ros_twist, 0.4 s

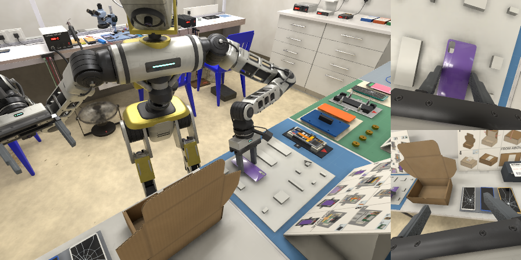R 287 -357 250, 78 36 -52, 45 -89 5, 110. L 357 208 23, 31 6 -95, 21 -98 1, 57. Base. Camera 766 -195 609, -71 33 -62, 42 91 0

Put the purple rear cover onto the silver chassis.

right_twist: {linear: {x: 0.000, y: 0.000, z: 0.000}, angular: {x: 0.00, y: 0.00, z: 0.00}}
right_gripper: {position: 0.110}
left_twist: {linear: {x: 0.000, y: 0.005, z: 0.018}, angular: {x: 0.00, y: 0.00, z: 0.00}}
left_gripper: {position: 0.053}
cmd_vel: {linear: {x: 0.000, y: 0.000}, angular: {z: 0.000}}
